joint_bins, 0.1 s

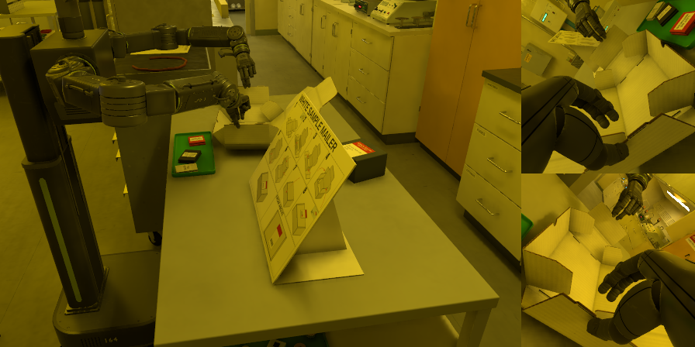R joints 101 61 -107 110 116 -32 -43, 515 -146 128, 24 19 -95, 28 93 25, 29, tips 12 18 105, 20 60 105, 6 59 105, -9 34 53, -19 33 48. L joints 84 50 -83 74 131 -67 -81, 582 199 131, 18 -23 -96, 5 97 -23, 26, tips 13 -20 104, 20 -58 106, 5 -59 105, -8 -34 53, -18 -34 48. Torso joints 695. Base. Camera 404 -1365 621, 12 86 -49, 99 -15 -2

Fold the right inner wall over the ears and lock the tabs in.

128 119 128 126 133 126 127 84 128 129 128 128 128 128 128 128 128 128 128 128 128 128 128 135 113 121 116 120 129 130 83 128 128 128 128 128 128 128 128 128 128 128 128 128 128 129 128 128 128 128
